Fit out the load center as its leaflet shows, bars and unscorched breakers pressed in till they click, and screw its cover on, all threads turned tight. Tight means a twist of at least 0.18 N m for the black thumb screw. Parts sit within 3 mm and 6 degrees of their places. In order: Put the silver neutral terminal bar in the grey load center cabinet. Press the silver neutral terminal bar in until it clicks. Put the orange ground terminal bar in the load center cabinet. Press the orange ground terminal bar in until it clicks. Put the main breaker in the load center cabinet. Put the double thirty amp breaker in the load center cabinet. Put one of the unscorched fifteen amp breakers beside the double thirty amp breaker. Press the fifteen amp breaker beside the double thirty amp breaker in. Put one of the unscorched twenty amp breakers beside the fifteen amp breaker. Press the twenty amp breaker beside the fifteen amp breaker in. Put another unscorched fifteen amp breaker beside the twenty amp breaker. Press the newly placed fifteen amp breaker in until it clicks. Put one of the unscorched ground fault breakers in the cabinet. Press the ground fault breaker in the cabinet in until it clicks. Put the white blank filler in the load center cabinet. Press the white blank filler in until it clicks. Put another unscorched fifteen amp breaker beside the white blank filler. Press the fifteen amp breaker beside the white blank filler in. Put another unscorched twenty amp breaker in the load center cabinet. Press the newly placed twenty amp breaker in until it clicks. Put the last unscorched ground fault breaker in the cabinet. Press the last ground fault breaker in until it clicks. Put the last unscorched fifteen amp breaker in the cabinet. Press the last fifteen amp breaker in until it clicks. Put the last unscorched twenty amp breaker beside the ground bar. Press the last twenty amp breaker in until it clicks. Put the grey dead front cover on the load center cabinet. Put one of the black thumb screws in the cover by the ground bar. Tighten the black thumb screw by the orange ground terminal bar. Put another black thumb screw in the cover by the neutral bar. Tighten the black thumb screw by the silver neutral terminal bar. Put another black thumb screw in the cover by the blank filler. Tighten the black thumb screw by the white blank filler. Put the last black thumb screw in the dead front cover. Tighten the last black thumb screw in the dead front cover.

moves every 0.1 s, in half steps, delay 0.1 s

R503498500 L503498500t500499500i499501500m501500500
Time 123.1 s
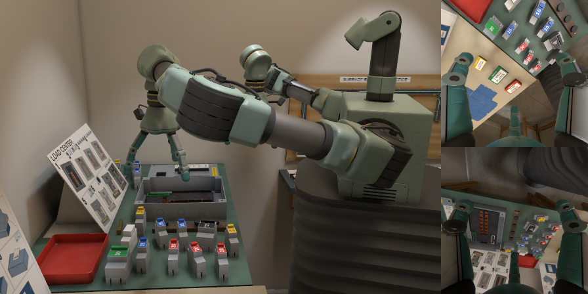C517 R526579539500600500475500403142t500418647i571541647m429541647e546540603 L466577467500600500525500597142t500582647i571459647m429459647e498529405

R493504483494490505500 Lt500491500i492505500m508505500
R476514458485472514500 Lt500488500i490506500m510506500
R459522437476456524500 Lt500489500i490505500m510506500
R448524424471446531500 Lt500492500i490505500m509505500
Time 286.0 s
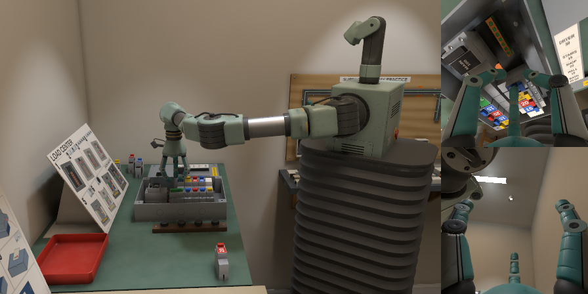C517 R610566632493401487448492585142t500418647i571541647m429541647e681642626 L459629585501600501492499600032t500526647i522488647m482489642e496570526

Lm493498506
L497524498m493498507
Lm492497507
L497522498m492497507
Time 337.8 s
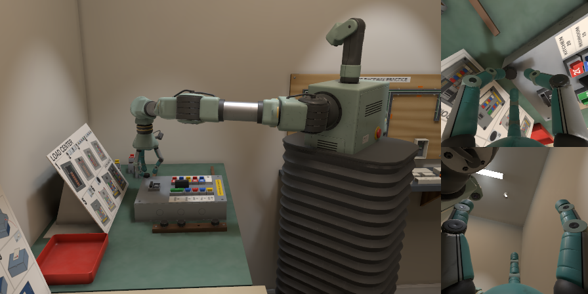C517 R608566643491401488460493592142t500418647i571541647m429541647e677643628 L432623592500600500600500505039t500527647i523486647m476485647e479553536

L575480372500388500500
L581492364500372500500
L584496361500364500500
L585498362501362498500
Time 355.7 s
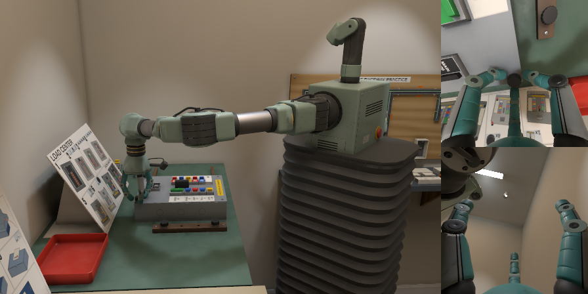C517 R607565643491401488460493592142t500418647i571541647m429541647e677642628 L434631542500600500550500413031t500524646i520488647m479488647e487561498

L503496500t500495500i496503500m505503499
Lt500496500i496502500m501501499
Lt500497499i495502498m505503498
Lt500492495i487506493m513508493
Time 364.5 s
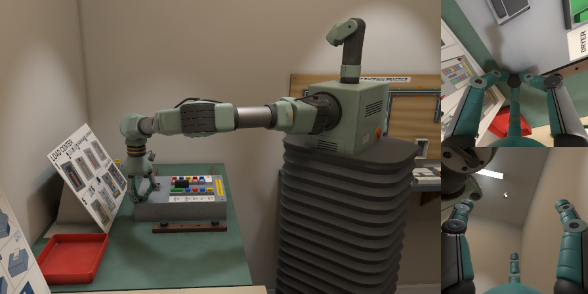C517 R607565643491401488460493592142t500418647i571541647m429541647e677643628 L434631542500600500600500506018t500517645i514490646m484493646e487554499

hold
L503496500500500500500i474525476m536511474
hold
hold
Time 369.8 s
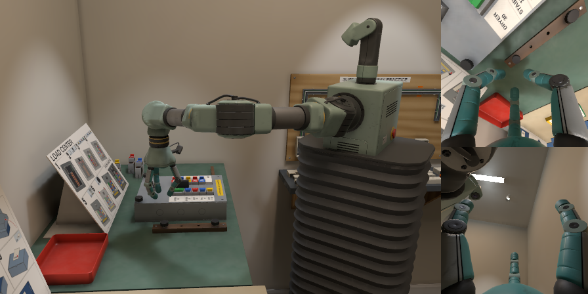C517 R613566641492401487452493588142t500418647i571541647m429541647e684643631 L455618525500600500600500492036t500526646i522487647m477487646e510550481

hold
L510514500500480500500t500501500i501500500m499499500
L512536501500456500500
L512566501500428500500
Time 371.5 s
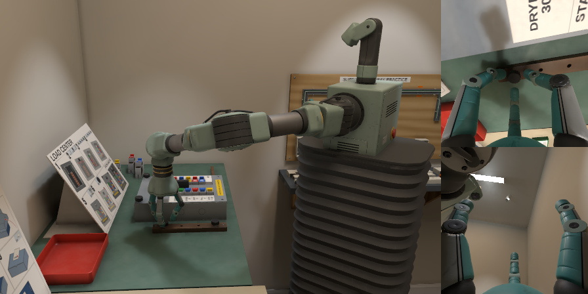C517 R614566640492401487452493588142t500418647i571541647m429541647e684643631 L457642525500600499591500541033t500525646i521488646m479488646e508559483

Lt500498499i497502499m502501499
Lt500492497i488507495m511506496
Lt500499500i498501500m501501500
Lt500492498i492504497m508505497
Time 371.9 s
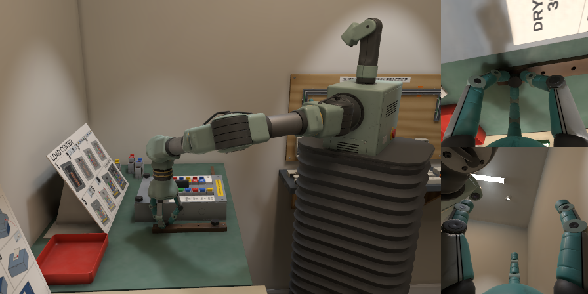C517 R614565640492401487452492588142t500418647i571541647m429541647e684643631 L457644525500600499591501541021t500519645i515491645m484491645e508560483

Lt500487495i485509492m515509492
Lt500485493i481511489m519511489
L503494500t500488494i485509491m516509491
L503480500t500490496i488507494m513507494
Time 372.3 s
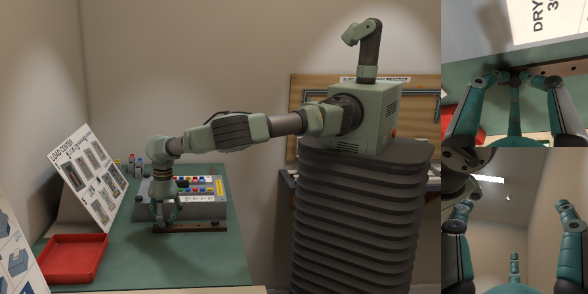C517 R614565640492401487452493588142t500418647i571541647m429541647e684643631 L457644525500600499591501541019t500518646i515491646m484491645e508560483

L504460501500498500500
L505426506500486500500
L508400513500468500500i488508493
L516392529500432500500
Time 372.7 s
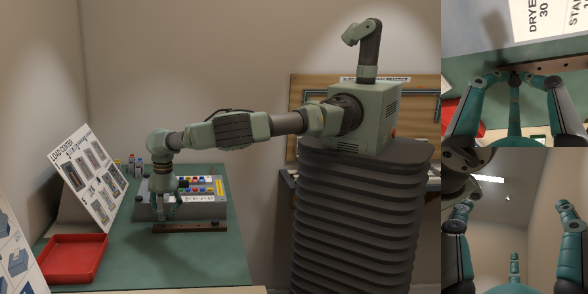C517 R614565640492401487452493588142t500418647i571541647m429541647e684643631 L457634526500600500588500547020t500518646i515491646m484491646e509557482

L528404544500400500500t500489495i487508493m514507493
L536428560500376500500t500488494i485509491m516508491e491476516
L539452569500368500500t500486493i483510490m517510490
L541472573500366500500t500485493i482510489m518510489
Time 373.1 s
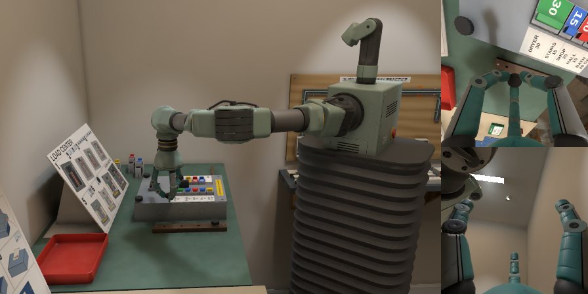C517 R614565640492401487452493588142t500418647i571541647m429541647e684643631 L461622533500600500551500586020t500518646i515491646m484491646e509554482

L543486574500368500500t500486493
L545494576500368500500
L545496576500368500500
L546496577500366500500
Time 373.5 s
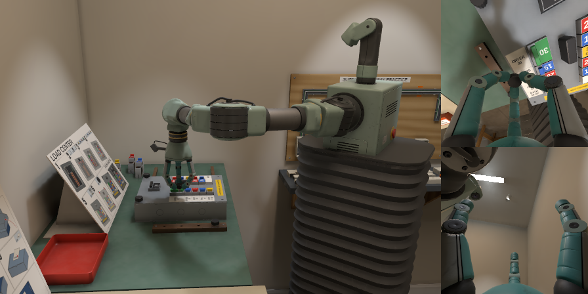C517 R614565640492401487452493588142t500418647i571541647m429541647e684643631 L469620547500600499467501594019t500518646i515491646m485491645e506553488

L545496578502366501500
L547498579502364501500e476506552
L547498579502362501500
L547498579500362500500
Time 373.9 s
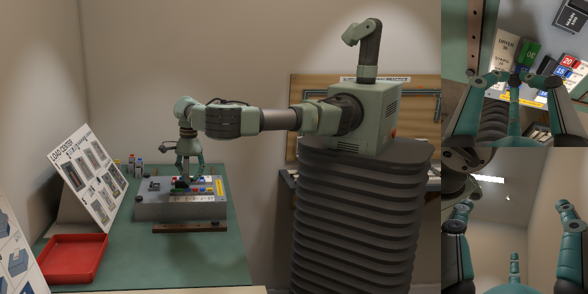C517 R614566640492401487452493588142t500418647i571541647m429541647e684643631 L475620559500600500415500552019t500518646i515491646m485491645e503554493

L545498578500362500500
L544496580500362500500
L547496579500362500500
L547498579502362501500
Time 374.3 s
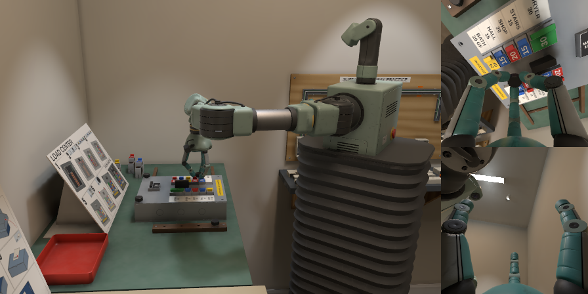C517 R614565640492401487452493588142t500418647i571541647m429541647e684643631 L482620572500600499403500475019t500518646i515491646m485491645e499557503

L547498579502362501500
L547498582502362501500
L549498586500364500500
L553506591500384500500
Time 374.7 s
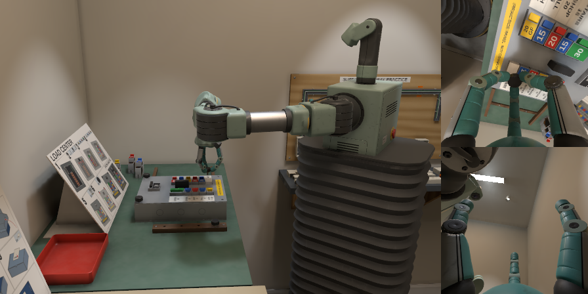C517 R614565640492401487452493588142t500418647i571541647m429541647e684643631 L490620586500600500451500413019t500518646i515491646m485491645e496561514

L555514595500408500500
L543526574500442500500
L526536543
L510530514
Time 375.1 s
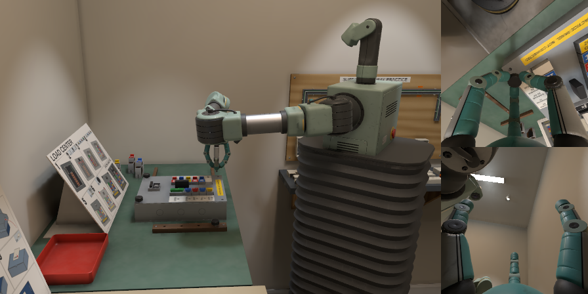C517 R614566641492401487452493588142t500418647i571541647m429541647e684643631 L498623600500600499499499400019t500518646i515491646m485491645e495568530

L503518500t500489495i486508493m514507493
Lt500490496i488507494m512506494
R501498498 L501498498502500501500
Li487507493m512507494
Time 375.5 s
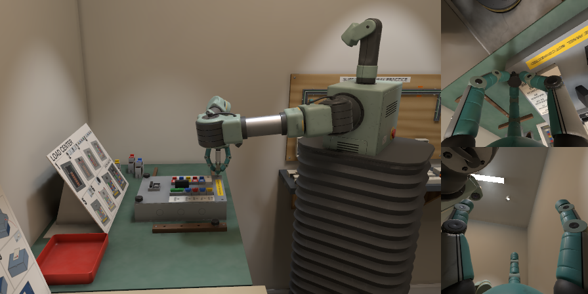C517 R614565640492401487452493588142t500418647i571541647m429541647e685643631 L498626601500600499502499400020t500518646i515491646m485490645e495571532

hold
L503498500
L504500501
L506502499
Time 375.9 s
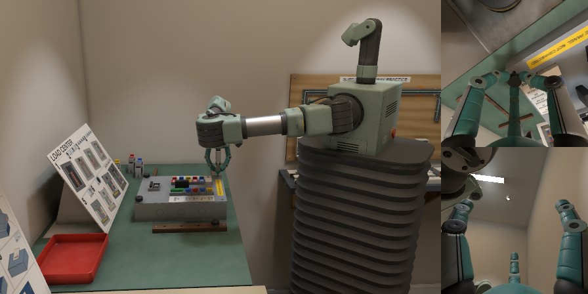C517 R614566641492401487452493588142t500418647i571541647m429541647e684643631 L498626601500600500502500400020t500518646i515491646m484491646e495571532

L504506501
L503510500
L503514500
L503512500500518500500
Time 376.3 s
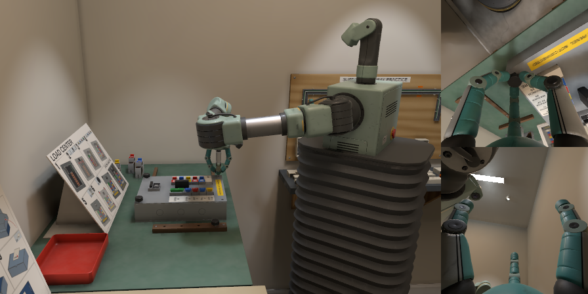C517 R614566641492401487452493588142t500418647i571541647m429541647e684643631 L499628602500600500502500400020t500518646i515491646m484491646e495572532

L503506500500564500500
L501500498500610500500
L501498498500638500500t500489495i487508493m514507493
L501498498500648500500t500487493i485509491m516508491
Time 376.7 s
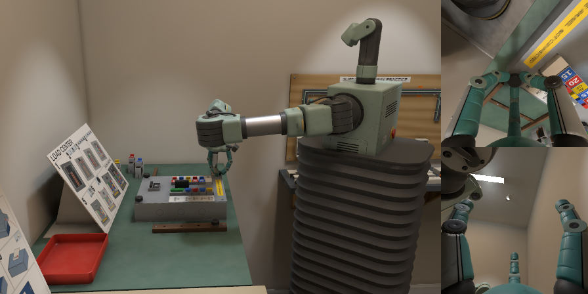C517 R614566641492401487452493588142t500418647i571541647m429541647e684643631 L499629601500600500453500412020t500518646i515491646m484491646e495569532

L501498498500652500500t500486493i483510490m518509490
L501496498500654500500t500485492i482510489m518510489
L501496498500654500500
L501496498499654502500t500486493
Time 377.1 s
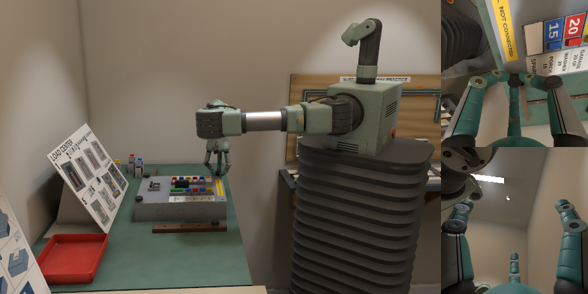C517 R614566641492401487452493588142t500418647i571541647m429541647e684643631 L498630601500600500402500481019t500517646i515491646m485490645e495563532

L503498500499652502500
L502498501502652501500
L502498501500652500500
L502498501500654500500
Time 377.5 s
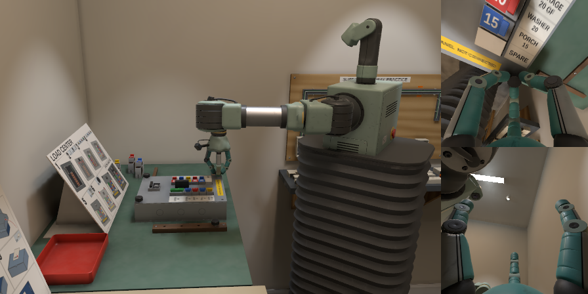C517 R614566641492401487452493588142t500418647i571541647m429541647e684643631 L498630601499600500424499565019t500518646i515491646m484491645e495558532

L502496501500654500500
L502496501500654500500
L502496501500654500500
L503494500502654501500
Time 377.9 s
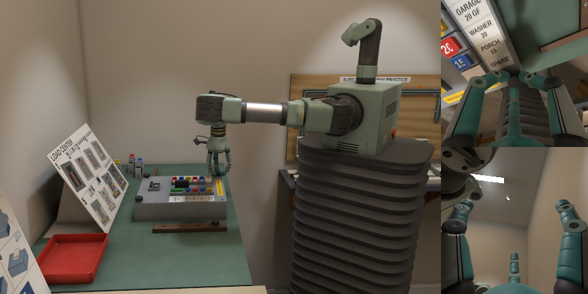C517 R614566641492401487452493588142t500418647i571541647m429541647e684643631 L498630601500600500492500600019t500517646i515491646m484491645e495555533

L503496500502654501500
L504496501500654500500
L504496501500654500500
L503496500500652500500
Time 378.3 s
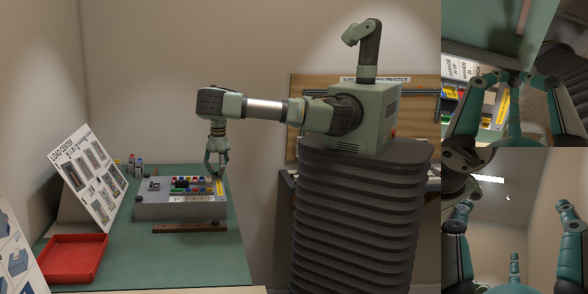C517 R614566641492401487452493588142t500418647i571541647m429541647e684643631 L498630602500600501573499568019t500517646i515491646m484491645e495550534

L503496500500652500500
L503496500499654502500
L503496500500654500500
L503496500500636500500i483511489m519509489
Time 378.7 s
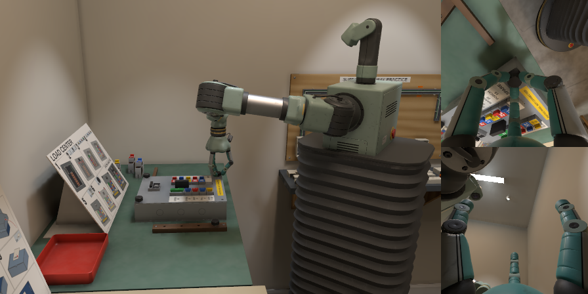C517 R614566641492401487452493588142t500418647i571541647m429541647e684643631 L498630602500600500597500475019t500517646i514491646m484491645e496546536

L503496500500588500500
L503496500500544500500
hold
hold
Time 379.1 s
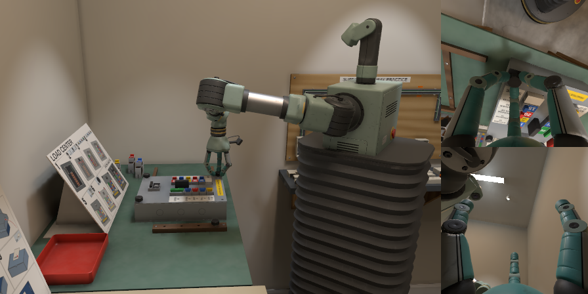C517 R614566641492401487452493588142t500418647i571541647m429541647e684643631 L498630602501600500580499440019t500517646i514491646m484491645e496544536

hold
L503496500500504500500t500488494i485510491m517508491
L503496500500502500500t500495498i494504497m507503497e501494506
L503498500500460500500t500501500i501500500m499500500
L503500500499410502500t500502500i501499500m499499500
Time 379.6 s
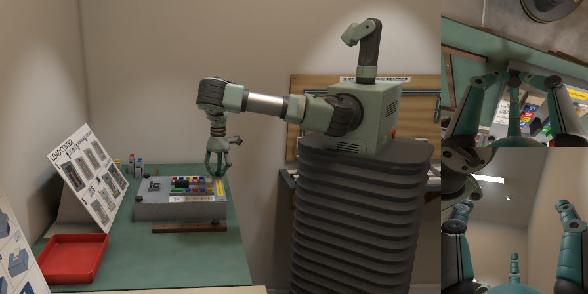C517 R614565641492401487452492588142t500418647i571541647m429541647e684643631 L498630602501600500579499439021t500518646i515491646m484490646e496544537

L503502500499370502500t500503500i502498500m498499500
L501502498499352502500i502498500m498499500
L501500498500348500500t500502500
L501498498500346500500
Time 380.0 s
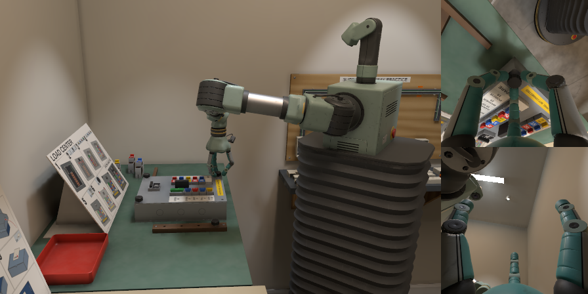C517 R614566641492401487452493588142t500418647i571541647m429541647e685643631 L499630602500600499600500507027t500521646i518489646m481488646e495547536

L501498498500346500500t500502500i502499500m499500500
L501498498500346500500i502499500m499500500
L501498498499346502500i502499500m499500500
L503496500499346502500t500501501i502500501
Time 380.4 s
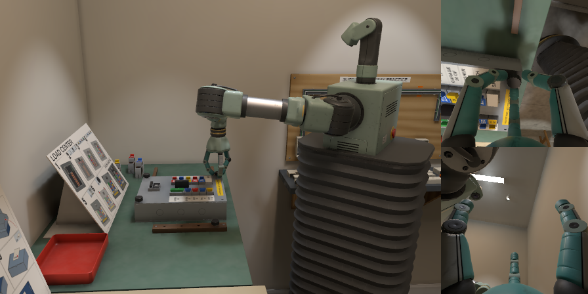C517 R614566641492401487452493588142t500418647i571541647m429541647e685643631 L498631602501600500565500576030t500523646i519488646m480488646e495550535

L503496500499348502500m499500501
L503498500500348500500t500501500
L501498498500346500500
L501498498500346500500
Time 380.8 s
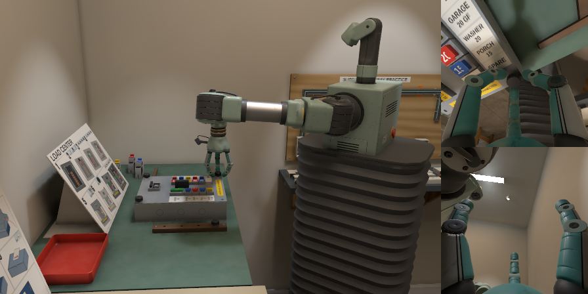C517 R614566641492401487452493588142t500418647i571541647m429541647e685643631 L499630602501600500482500598032t500524647i521488647m479488647e495555534

L501498498499346502500
L503498500499346502500
L503498500499346502500
L503496500500346500500
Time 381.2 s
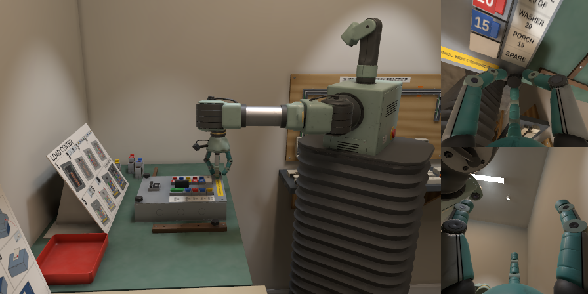C517 R614566641492401487452493588142t500418647i571541647m429541647e684643631 L498630602500600500407500537033t500525646i521488647m479488647e495561532

L503496500500348500500e501528498
L503498500500348500500
L501498498500348500500
L501498498500346500500
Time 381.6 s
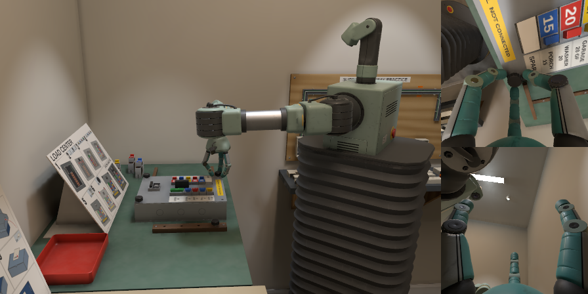C517 R614566641492401487452493588142t500418647i571541647m429541647e684643631 L499630602500600500413500451033t500525646i521488647m479488647e495566532

L501498498500346500500
L503498500500354500500t500496501i496502500m505502500
L503498500500390500500t500496501i495503500m505503500
L503498500500442500500t500495500i495503500m505503500
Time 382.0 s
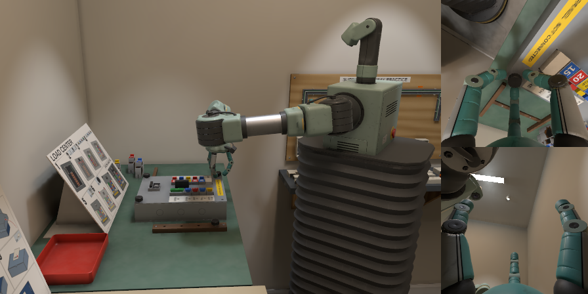C517 R614566641492401487452493588142t500418647i571541647m429541647e684643631 L498630602500600500473500404031t500524647i520488647m480488647e495571531

L503496500500520500500t500494499i495503499m505503499
L503496500500588500500t500495498i494503497m506504497
L503496500500630500500t500491496i490506494m512507494
L501496498500648500500t500488494i487508492m516508491
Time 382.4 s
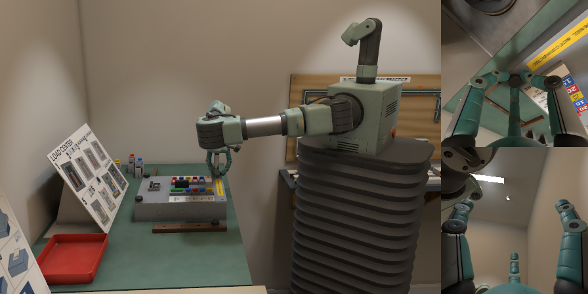C517 R614566641492401487452493588142t500418647i571541647m429541647e684643631 L499631602500600500469500405021t500519647i515491646m483491647e495570532

L501496498500652500500t500487494i486509492m518509490
L500496500500654500500t500486493i484510491m519510489
L502494501500654500500t500484492i482511489m520511488
L502494501502654501500
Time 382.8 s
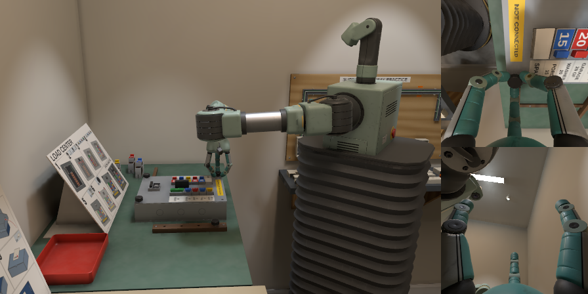C517 R614566641492401487452493588142t500418647i571541647m429541647e684643631 L499631601501600499407500464019t500518646i515491646m485491646e495564532

L502494501502654501500
L502494501502654501500
L502494501500652500500
L502494501500652500500
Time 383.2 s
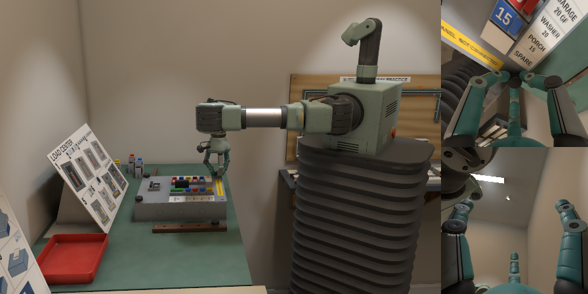C517 R614566640492401487452493588142t500418647i571541647m429541647e684643631 L498631601500600500409500541019t500518646i515491646m485491646e495560532

L502494501500654500500
L504494501501654498500
L504494501501654498500
L504494501501654498500
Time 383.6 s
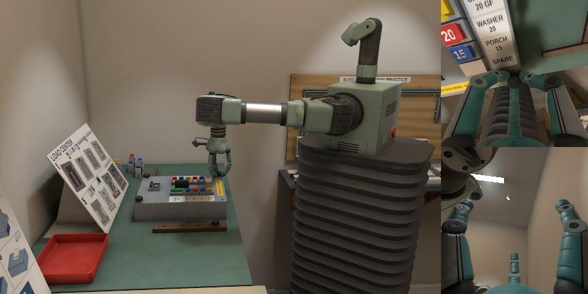C517 R614566640492401487452493588142t500418647i571541647m429541647e684643631 L498631601500600500474501597019t500518646i515491646m485491646e495555534

L504494501502654501500
L504494501502654501500
L504494501500654500500
L504494501500654500500
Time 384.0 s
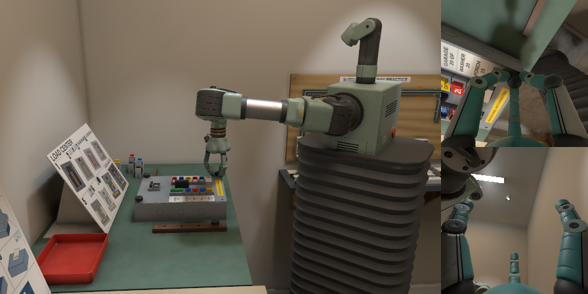C517 R614566640492401487452493588142t500418647i571541647m429541647e685643631 L498631601500600500568500573019t500518646i515491646m485491646e495550535

L504494501500654500500
L503494500501654498500
L503494500500654500500
L503494500500646500500t500489495i487509492m516509491
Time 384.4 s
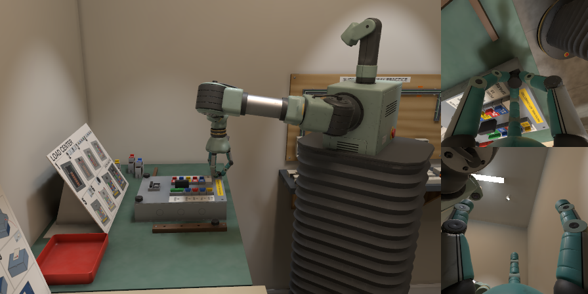C517 R614566641492401487452493588142t500418647i571541647m429541647e685643631 L498631602500600500600500492019t500518646i515491646m485491646e496546536

L503494500500608500500t500496499i495503498m506503498
Lt500501500i500499500m499500500
L503494500500480500500t500502500i502499500m499499500
L503496500500414500500t500503499i503499499m498498499
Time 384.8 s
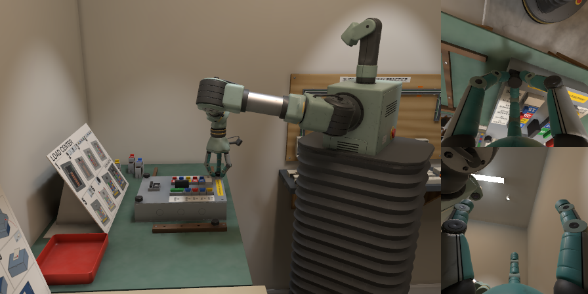C517 R614566641492401487452493588142t500418647i571541647m429541647e685643631 L498631602500600500580500440022t500519647i515490646m483491647e496544537

L503498500500368500500t500503499i504498499m498498499
L502498497500352500500i503498500m498499499e498514499
L502498497500348500500t500501500m498499500
L501498498500346500500m498499500
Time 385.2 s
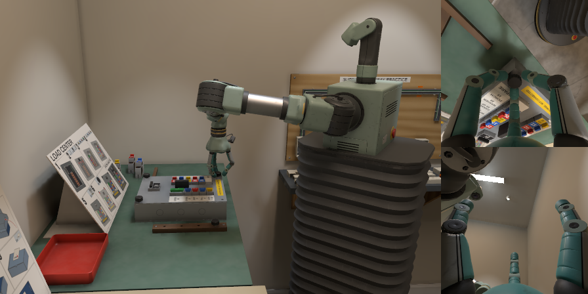C517 R614566641492401487452493588142t500418647i571541647m429541647e684643631 L499630602500600500600500507029t500523646i519488646m480488646e496547536

L503498500500346500500t500501501i502500501
L501498498500346500500
L501498498500346500500
L501498498500346500500
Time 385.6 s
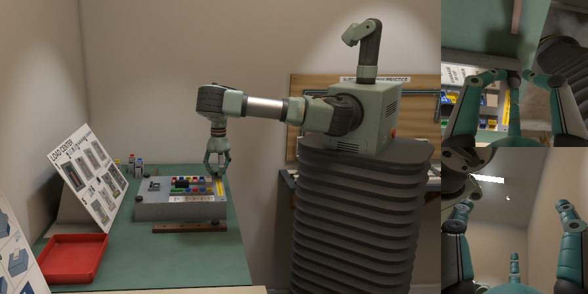C517 R614566641492401487452493588142t500418647i571541647m429541647e684643631 L499630602500600500565500576032t500524647i520488646m479488646e495549535

L503498500500348500500
L503496500500348500500
L503496500499346502500
L501498498498346499500
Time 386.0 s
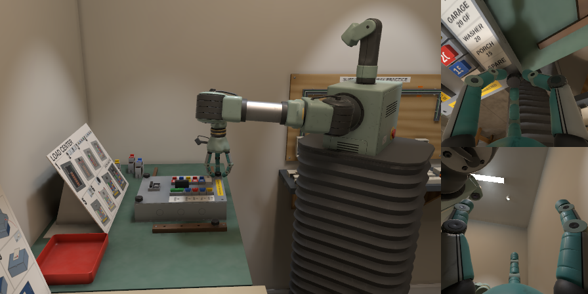C517 R614566641492401487452493588142t500418647i571541647m429541647e684643631 L499630602500600500471500596032t500524647i521488647m479488646e495555533

L501498498498346499500
L501498498500346500500
L503498500499346502500
L503498500499348502500
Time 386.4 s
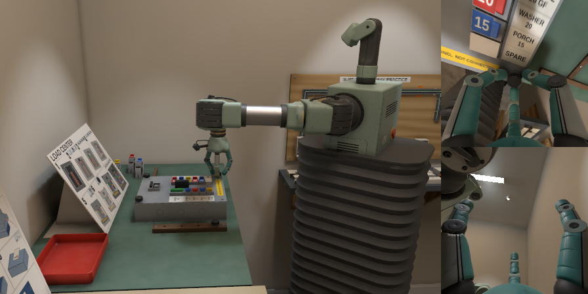C517 R614566641492401487452493588142t500418647i571541647m429541647e684643631 L498630602501600500412501547032t500524647i521488647m479488646e495559533

L503498500500348500500
L503496500500346500500
L503498500500346500500
L501498498500346500500
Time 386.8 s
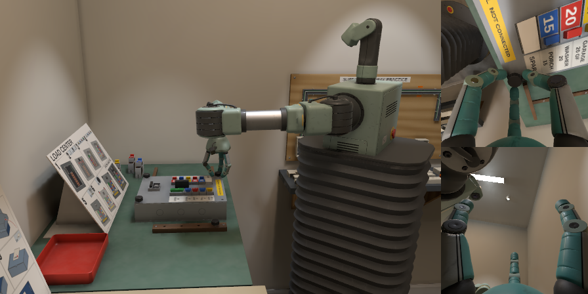C517 R614566641492401487452493588142t500418647i571541647m429541647e684643631 L498630602500600500408500461032t500524647i521488647m479488646e495565532

L501498498500346500500
L501498498500354500500t500495500i496502500m503502500
L503498500498390499500m504502500
L503498500500434500500t500494500i495502500m504502500
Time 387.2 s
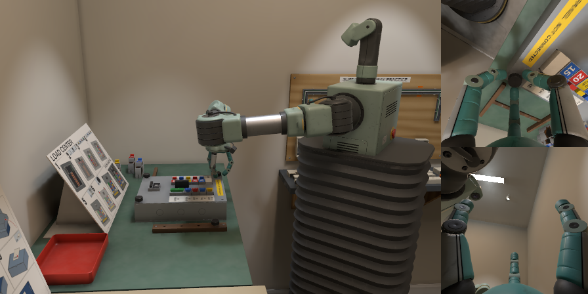C517 R614566641492401487452493588142t500418647i571541647m429541647e684643631 L498630602500600500473500404031t500523647i520488647m479488646e495571531

Lt500499500i496503500m504502500
L503496500500490500500i496502500m504503500
Lt500497499i499501499m500501500
Lt500491496i492505495m507505496
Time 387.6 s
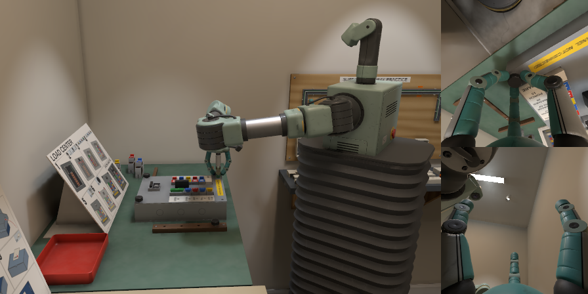C517 R614566641492401487452493588142t500418647i571541647m429541647e684643631 L498630602500600500502500400023t500520647i516491647m483490647e496573532

Lt500485493i484509491m515509491
Lt500484492i483510490m517510490
Lt500487495i486508493m513508493
L503496500500508500500t500486494i484509491m515509492
L503496500500550500500t500481491i478513486m521513487
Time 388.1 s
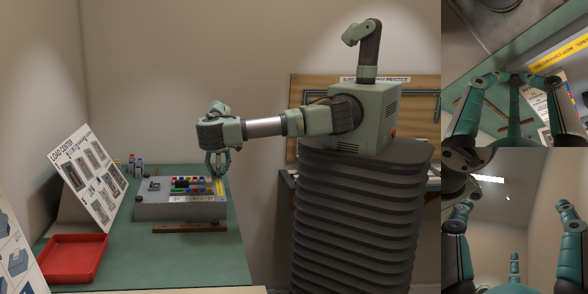C517 R614566641492401487452493588142t500418647i571541647m429541647e684643631 L498631601501600500502500400020t500518646i515491646m484491646e496573532

L502496501500598500500t500481490
L502496501502634501500i479513487m521512487
L502496501502648501500i480513487m521511487
L502496501502652501500t500480489i478514485m523512485
